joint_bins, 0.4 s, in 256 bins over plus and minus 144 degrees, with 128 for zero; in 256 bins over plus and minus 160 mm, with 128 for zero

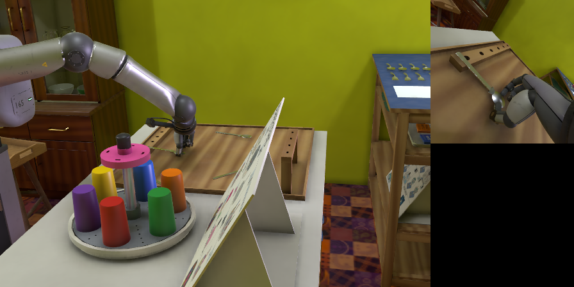R joints 106 -22 16 57 -139 50 86, 477 180 805, -16 1 -99, -9 100 3, 9, tips 14 23 90, 15 53 92, 5 37 59, -8 34 53. Torso joints 725. Base. Camera 897 -1037 1336, -23 90 -37, 97 23 -4

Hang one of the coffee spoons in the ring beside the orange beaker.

130 129 129 130 128 127 127 21 128 128 128 128 128 128 128 128 127 128 129 127 128 128 128 128
